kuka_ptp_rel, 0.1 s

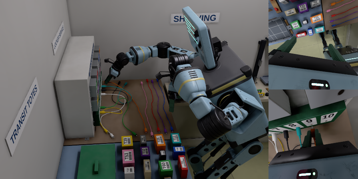R joints 116 55 -90 77 74 -55 28, 699 -421 93, 58 0 -82, -2 -100 -1, 13. L joints 149 49 -76 117 127 -111 49, 356 214 334, 0 0 -100, -48 -88 1, 110. Torso joints 378. Base. Camera 626 1226 1056, -6 -84 -53, -100 8 -1

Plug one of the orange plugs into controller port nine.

R: PTP_REL {A1 -0.11, A2 -0.89, A3 0.16, A4 -1.45, A5 0.32, A6 0.08, A7 -0.69}
R: GRIP(0.3)
L: PTP_REL {A1 -0.04, A2 0.01, A3 -0.02, A4 -0.05, A5 -0.05, A6 -0.01, A7 -0.07}
